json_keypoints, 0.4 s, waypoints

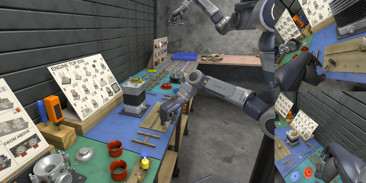R 458 -442 466, -6 17 -98, 94 34 0, 12, tips 17 28 106, 18 66 108, 7 44 74, -10 41 66, -21 39 59. L 367 110 46, -1 0 -100, -87 -50 0, 13, tips 15 -27 124, 15 -67 127, 6 -44 74, -10 -40 66, -21 -39 60. Base. Camera 231 735 457, 39 -84 -37, -91 -41 -4
{"right": {"points": [465.4, -462.2, 584.0, 443.0, -447.8, 465.9, 473.5, -436.8, 465.9], "thumb": [17.0, 27.5, 106.4], "index": [17.9, 66.2, 108.3], "middle": [6.5, 43.7, 74.2], "ring": [-9.5, 40.7, 65.7], "little": [-21.4, 39.0, 59.3]}, "left": {"points": [367.6, 109.5, 166.1, 352.7, 101.7, 46.2, 381.2, 118.1, 46.1], "thumb": [14.8, -27.4, 124.2], "index": [15.3, -66.9, 126.8], "middle": [5.8, -43.6, 74.0], "ring": [-10.0, -39.7, 66.1], "little": [-21.0, -39.0, 59.8]}, "base": [0.0, 0.0, 0.000]}

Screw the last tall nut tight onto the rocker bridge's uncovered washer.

{"right": {"points": [465.2, -461.5, 584.3, 442.2, -448.0, 466.1, 473.7, -437.0, 466.0], "thumb": [17.6, 26.9, 106.8], "index": [17.1, 67.0, 108.2], "middle": [6.6, 43.7, 74.3], "ring": [-9.5, 40.7, 65.9], "little": [-21.3, 39.0, 59.4]}, "left": {"points": [378.2, 105.4, 156.1, 363.0, 97.5, 36.2, 392.0, 114.2, 36.1], "thumb": [14.9, -26.8, 124.2], "index": [14.3, -67.7, 126.0], "middle": [5.7, -43.5, 74.0], "ring": [-10.1, -39.7, 65.6], "little": [-20.7, -38.9, 59.8]}, "base": [-0.1, 0.2, 0.000]}
